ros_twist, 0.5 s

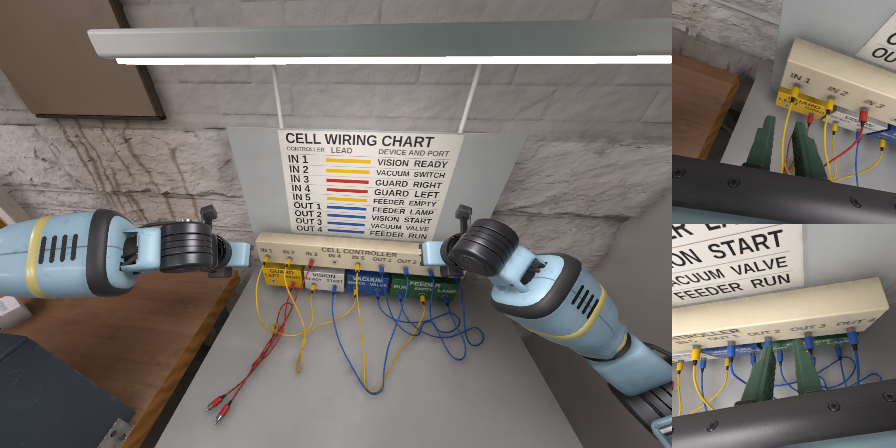R 512 -237 253, 67 0 -74, -1 -100 -1, 21. L 507 234 254, 66 -1 -75, 0 -100 1, 21. Base. Head 0 34. Camera 98 0 641, 83 0 -56, 0 -100 0

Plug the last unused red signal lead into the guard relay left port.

right_twist: {linear: {x: 0.000, y: 0.000, z: 0.000}, angular: {x: 0.00, y: 0.00, z: 0.00}}
right_gripper: {position: 0.021}
left_twist: {linear: {x: 0.000, y: 0.000, z: 0.000}, angular: {x: 0.00, y: 0.00, z: 0.00}}
left_gripper: {position: 0.021}
cmd_vel: {linear: {x: 0.003, y: 0.031}, angular: {z: 0.474}}
head: {pan: 0.00, tilt: 0.00}
